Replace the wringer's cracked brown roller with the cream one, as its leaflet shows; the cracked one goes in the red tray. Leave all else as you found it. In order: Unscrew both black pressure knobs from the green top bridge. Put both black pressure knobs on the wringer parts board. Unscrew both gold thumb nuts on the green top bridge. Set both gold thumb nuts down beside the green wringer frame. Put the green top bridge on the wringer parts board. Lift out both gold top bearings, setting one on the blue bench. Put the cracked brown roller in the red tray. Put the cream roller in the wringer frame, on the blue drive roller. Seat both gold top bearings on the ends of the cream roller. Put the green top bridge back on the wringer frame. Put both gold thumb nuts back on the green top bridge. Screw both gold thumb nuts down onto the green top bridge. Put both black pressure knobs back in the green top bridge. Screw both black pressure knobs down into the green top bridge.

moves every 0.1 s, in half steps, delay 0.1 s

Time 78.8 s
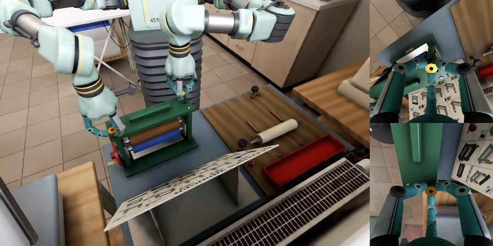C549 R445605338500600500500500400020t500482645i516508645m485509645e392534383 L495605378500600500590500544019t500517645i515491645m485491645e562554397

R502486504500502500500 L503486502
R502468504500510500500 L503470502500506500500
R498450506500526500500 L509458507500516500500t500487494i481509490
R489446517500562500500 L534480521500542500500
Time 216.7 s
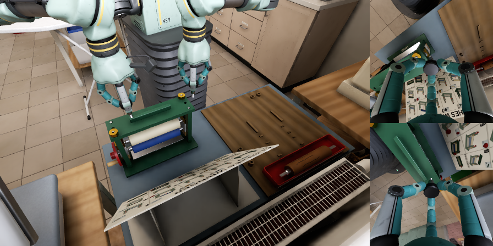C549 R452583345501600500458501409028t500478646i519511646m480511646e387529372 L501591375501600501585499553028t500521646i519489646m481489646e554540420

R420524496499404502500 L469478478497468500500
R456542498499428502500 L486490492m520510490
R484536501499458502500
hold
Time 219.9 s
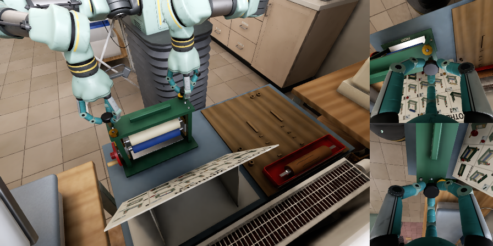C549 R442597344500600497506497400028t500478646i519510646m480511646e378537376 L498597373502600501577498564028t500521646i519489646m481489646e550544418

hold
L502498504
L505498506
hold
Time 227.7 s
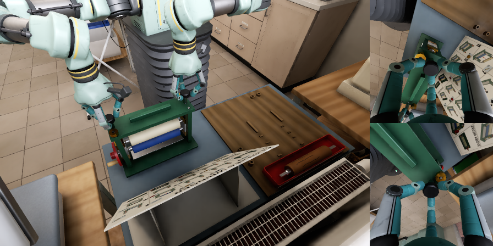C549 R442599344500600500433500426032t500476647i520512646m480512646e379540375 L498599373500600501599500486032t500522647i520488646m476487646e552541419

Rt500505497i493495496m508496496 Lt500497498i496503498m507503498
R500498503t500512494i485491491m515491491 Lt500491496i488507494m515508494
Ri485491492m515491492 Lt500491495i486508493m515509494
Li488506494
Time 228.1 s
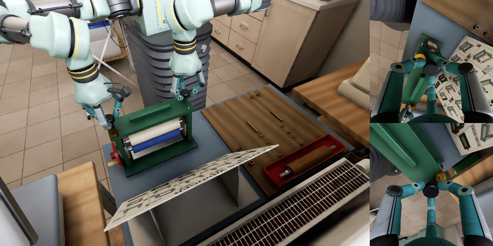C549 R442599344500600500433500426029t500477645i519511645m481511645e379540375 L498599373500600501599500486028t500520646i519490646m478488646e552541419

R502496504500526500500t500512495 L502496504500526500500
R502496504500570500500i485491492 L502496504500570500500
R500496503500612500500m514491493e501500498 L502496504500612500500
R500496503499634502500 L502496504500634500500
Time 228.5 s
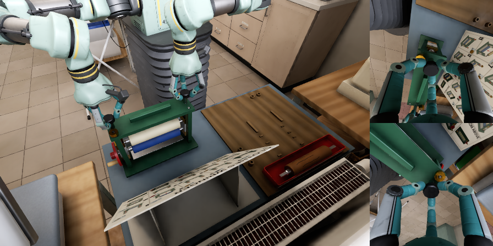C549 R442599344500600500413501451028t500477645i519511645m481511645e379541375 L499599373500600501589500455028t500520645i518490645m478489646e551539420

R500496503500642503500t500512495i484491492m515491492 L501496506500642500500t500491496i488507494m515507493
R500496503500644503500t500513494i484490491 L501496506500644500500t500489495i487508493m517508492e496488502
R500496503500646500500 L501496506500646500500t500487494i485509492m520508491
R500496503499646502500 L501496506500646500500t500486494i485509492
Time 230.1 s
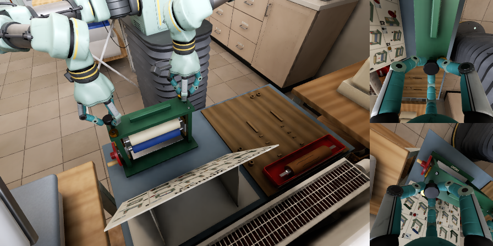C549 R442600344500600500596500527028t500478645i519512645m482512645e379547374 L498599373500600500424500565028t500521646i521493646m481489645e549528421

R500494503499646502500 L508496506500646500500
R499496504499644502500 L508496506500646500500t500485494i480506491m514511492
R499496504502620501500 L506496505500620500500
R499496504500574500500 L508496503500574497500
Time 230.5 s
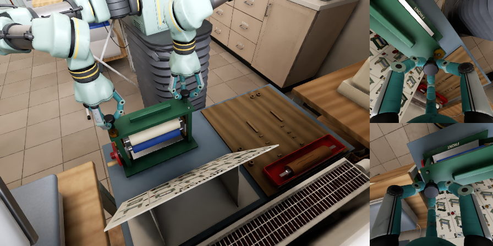C549 R442599344500600500585500448028t500477645i519511645m482511645e379548374 L498599373499600500497500600028t500520646i520491646m480488645e549528421

Lm515513491
R499496504500510500500
hold
hold
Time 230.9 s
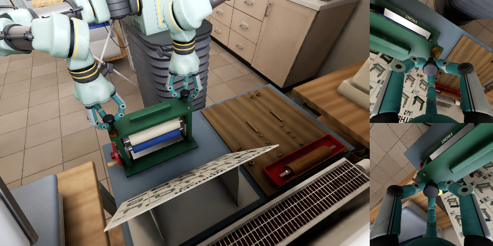C549 R442600344500600500576500436028t500478645i519511645m482511645e379548374 L498599373500600500511500599028t500520646i520491646m480488646e548528421

R499496504500496500500t500509496i486492493m511491494 L508496503500494500500t500490495i485506493m512510493
R499496504500484500500t500503499i495497498m504497498 L508496503500484500500t500497498i495502498m504503498
R499496504500446500500t500499500i501500500m499500500 L508496503500444500500t500501500i501500500m499500500
R499496504500402500500t500498500i502501500m498501500 L506496502498402499500t500502500i501499500m498499500
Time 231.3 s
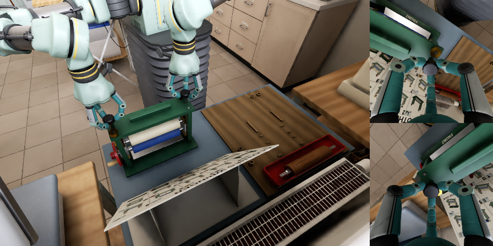C549 R442599344500600500582500443031t500477646i520512646m481512645e379548374 L498599373500600501502499600030t500521646i523491646m480487646e549528421

R500496503500372500500t500497500i503501500m498502500e499486502 L503496502500370497500t500503500i501497500m496499500
R500496503500360500500t500496500i503501500m498502500 L503498502500358497500t500504500i501496500m496498500
R500496503498356499500t500497500 L502498501500354500500t500507501i502495500m496498501
R500496503498356499500 L500498503500356500500t500506501i502494500
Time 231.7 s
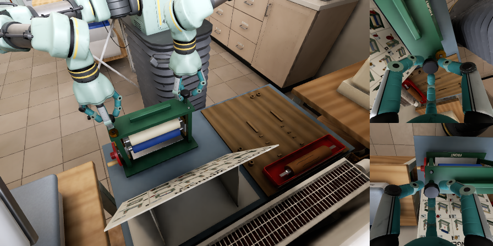C549 R442599344500600500598500517038t500473646i523514646m478514645e379546375 L499599373500600501431500572039t500526646i526488646m476486646e549528421

R502498504498356499500t500498500i502501500m497501500 L500498503500356500500i501497500
R502498504500356500500t500498501i502501501m497501501 L499498504498356499500t500502500m499500500e501518496
R500498503500356500500t500498501i502501501m497501501 L499498504498356499500m499500500
R500496503500356500500m498501501 L502498504498356499500
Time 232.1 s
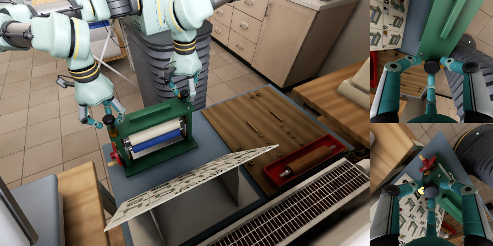C549 R442599344500600500552500585043t500470646i525515646m475515646e379545375 L498599373500600500400500496045t500530647i527485646m474485646e549531421

R500496503498356499500 L502496504500356500500
R500496503500356497500i501500500 L501496506500356500500
R500496503500356497500e503488500 L500496503498356499500
R500496503500356500500 L500498503498356499500
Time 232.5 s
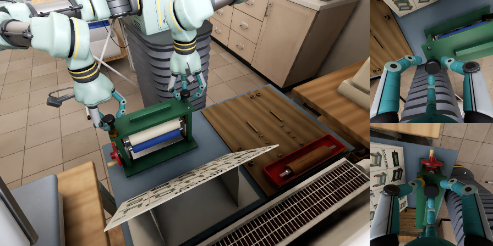C549 R442599344500600500471500596044t500470647i526515647m474515646e378544375 L499599373500600501436501423045t500530647i527485646m474485646e550532420

R500496503498356499500 L500498503498356499500
R500496503498356499500 L500498503500356500500e501526496
R500498503498356499500 L502498504500356500500
R502498504498356499500 L500498503500356500500
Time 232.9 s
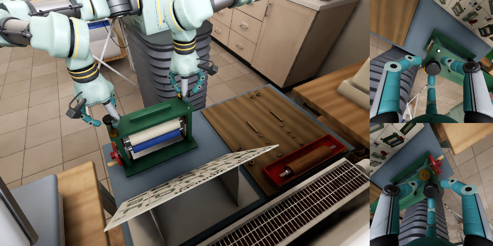C549 R442599344500600500409500542044t500470647i526515647m474515646e378542375 L499599373500600501516501401045t500530647i527485646m474485646e551536420

R502496504500356500500e503484500 L500498503498356499500
R500496503500356500500 L499498504498356499500
R500496503498356499500 L499496504498356499500
R500496503498364499500 L501496506500364500500
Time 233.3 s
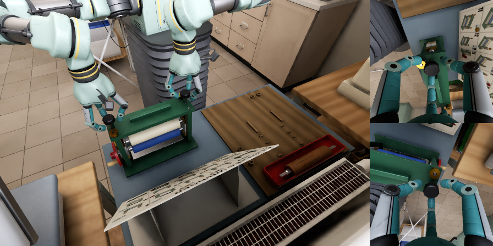C549 R442599344500600500408500460044t500470647i526515647m474515646e379540375 L498599373501600500584500446045t500530647i527485646m474485646e551539420

R500496503500402500500 L500498503500404500500
R500496503500448500500 L500498503500448500500
L500498503
hold
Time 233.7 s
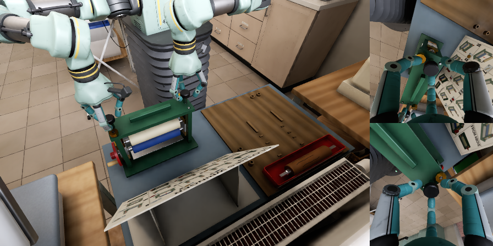C549 R442599344500600500433500425044t500470647i526515647m474515646e379540375 L498599373500600501599500486045t500530647i527485646m474485646e551541419

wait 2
R500498503500500500500t500508500i493496500m507496500 Lt500492500i493504500m507504500
Rt500502499i497499499m502499499 Lt500489500i490506500m510505500
Rt500507498i491495497m509495497 Lt500499500i498501500m502501500
Rt500504500i496498500m504498500 Lt500497498i494503497m507504496
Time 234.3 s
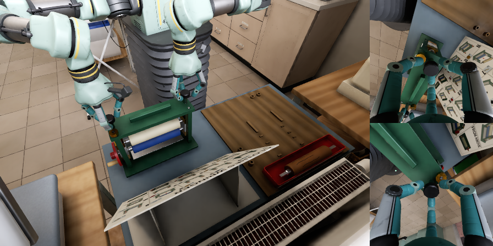C549 R442599344500600500434500425036t500474646i522513646m478513646e379540375 L498599373500600500599500486032t500522647i521488647m478487647e551541419

Rt500503501i498499501m502499501 Lt500492495i488506493m514508492
Rt500501499i498499499m502498499 Lt500486493i483510490m520511489
Rt500507496i489494494m511493494 Lt500489495i485509492m519511490
Rt500513493i482490490m518489490
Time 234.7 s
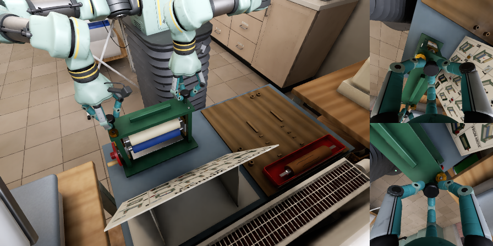C549 R442599344500600500434500425031t500476646i520512646m480512646e379540375 L498600373500600501599500486028t500521644i519490644m479488646e551541419

R502496504500524500500t500514494i483490491 L502494504499526502500t500491496
R502496504500570500500 L502494504499570502500i485508493
R502494504500612500500 L502496504500612500500e494488501
R500494503499636502500t500512495 L502496504500636500500
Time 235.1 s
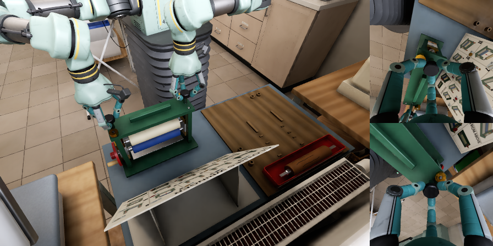C549 R442600344500600501419500442028t500477645i519511645m482511645e379540375 L498600373500600500593500465028t500521644i518490645m479488646e552539420

R500496503499642502500 L502496504500644500500
R502496504500644503500 L502496504500646500500
R502496504500644500500e501502498 L501496506500646500500t500490496i487507493m520508491
R500494503500646500500 L501496506500646500500
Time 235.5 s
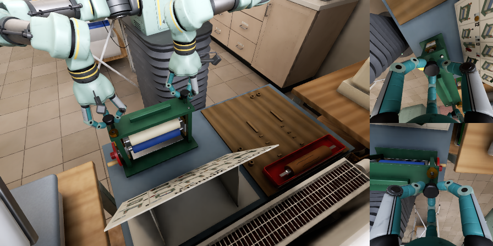C549 R442600344500600500402500520028t500477645i519511645m481511645e379542375 L499600373500600500537500407028t500522645i517490644m478490646e551536420

R500494503500646500500 L501496506500646500500
R500496503500646503500 L501496506500646500500
R500496503500644503500 L501496508502646501500
R502496501500644503500 L501496508502646501500e493492499
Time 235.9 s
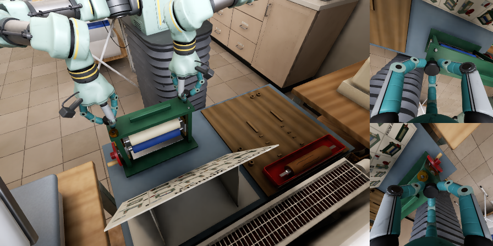C549 R442600344500600500451500587028t500477645i519511645m481511645e379543375 L498600372500600500454500411028t500522645i518491644m479490646e550533420

R502494501499646502500 L502496507500644500500
R500496503499646502500 L502496507500644500500t500487494m518506491
R500496503500646500500 L504496508501646498500
R500496503500646500500 L504496508501646498500
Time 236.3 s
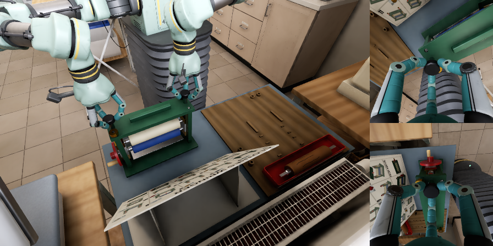C549 R442600344500600500533500594028t500478645i519511645m482512645e379545375 L498600372500600500403500475028t500523645i519492645m480489645e550531421

R500496503502646501500e501504498 L504496508501646498500i484504493m516508492
R500496503500646503500m516488491 L504496508500646500500
R500496503500644503500 L505496506500646500500
R500496503500644503500 L505496506500644500500t500488495i482503492m514509492
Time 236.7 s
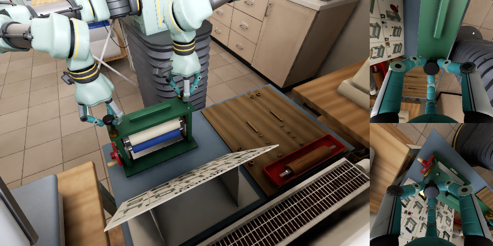C549 R442600344500600500593500538028t500478645i519511645m482512645e379546374 L498600372500600500418500557028t500522645i520492645m481488645e549529421

R500496503500644500500 L505496506501644498500
R499496502500646500500 L505496506501644498500
R499496504500620500500 L506496505501620498500
R499496504500576500500 L506496505500576500500t500490496i482505492m515511492
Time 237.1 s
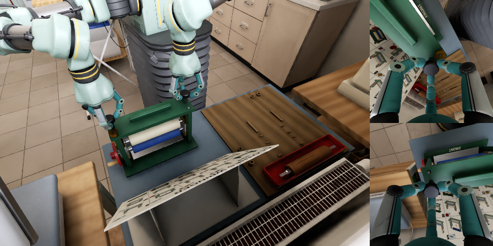C549 R442600344500600500590500456028t500478645i519511645m482512645e379548374 L498600373500600500487500599028t500521644i520490645m481487645e548527421

Ri482492491m515488491
hold
hold
Lm515512491
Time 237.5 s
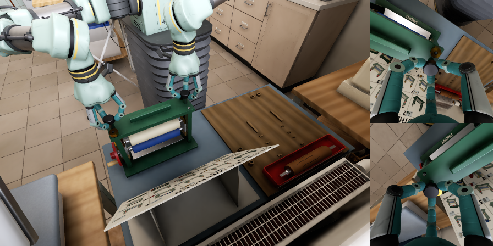C549 R442600344500600500577500437028t500478645i519511645m482511645e379548374 L498600373499600500511500599028t500521644i520489645m481487646e548527421

Rt500509497i487493494m512491494 Lt500493497i486505494m512510494
R500494503502496501500t500503499i495498498m504497498 L506496505500494497500t500498499i495502498m504503498
R500494503502484501500t500499500i501500500m499500500 L506496505500484497500t500501500i501500500m499500500
R500496503500446500500t500498500i502501500m498501500 L505496504498446499500t500502500i501499500m498499500e498512496
R500496503498404499500t500497500i502501500m498501500e503488500 L505496504500404500500t500503500i501498500m497499500
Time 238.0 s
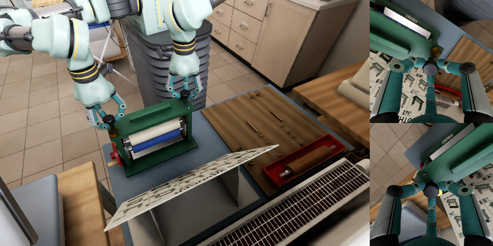C549 R442600344500600501580500440032t500476646i520512646m480512646e379548374 L498600373500600500506500600032t500522645i523489645m480486646e548527421

R499496504498372499500t500497500i503501500m498502500 L503498502500372500500t500503500i500498500m497498500
R499496504498360499500t500498500 L502496501500360500500
R500498503500356500500t500498500i503501500m497502500 L500498503500356500500i499499499
R500498503500356500500t500498500i503502500m497501500 L499498504500356500500i499499499
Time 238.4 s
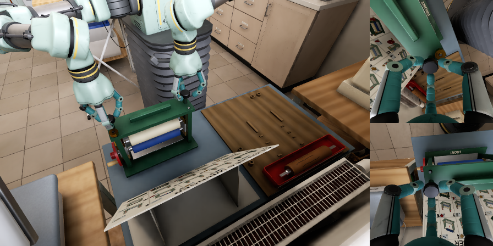C549 R442600344500600500600500508037t500473646i523513646m478514646e378546375 L499599373500600500439500579037t500525645i524487646m477485646e549529421

R502496504500356500500t500498501i502502501m497501501 L499498504498356499500
R502496504498356499500t500498501i502501501 L499498504498356499500
R500496503498356499500m498501501e503488500 L500498503498356499500e501520496
R500498503498356499500 L500498503500356500500i500501500
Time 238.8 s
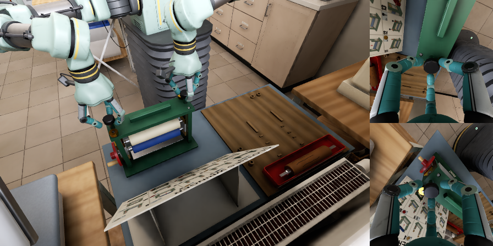C549 R442599344500600500560500580044t500470646i526515647m475515646e379545375 L498600373500600500400500506038t500526645i524487645m477485646e549530421

R500498503500356500500 L502498501500356500500
R500496503500354500500 L500496503500356500500
R500496503501354498500 L502496504498356499500
R500496503500356497500 L502496504498356499500
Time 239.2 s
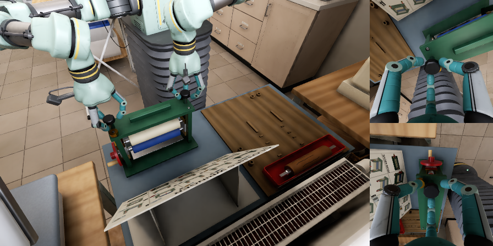C549 R442600344500600500480500598044t500470647i526515647m474515647e379544375 L498600373500600501429501430038t500526645i524488645m477485646e550533420

R502496504500356497500e503488500 L502498504498356499500
R500498503498356499500 L502498504500356500500t500498499
R500496503498356499500 L501498506500356500500
R500496503498356499500 L499496504500354500500
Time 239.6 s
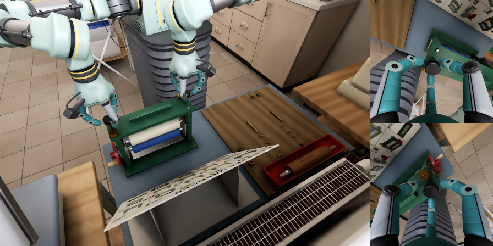C549 R442600344500600500413500550044t500470647i526515647m474515647e379542375 L499600373500600500505500400037t500526645i524488645m477485646e551535420

R500496503498356499500 L500498503500356500500e499528494
R500496503498356499500 L500498503500356500500t500500501
R500496503498356499500 L500498503498356499500t500501501m499500500
R502498504500356500500 L500496503498356499500t500503501i501498501m498500500
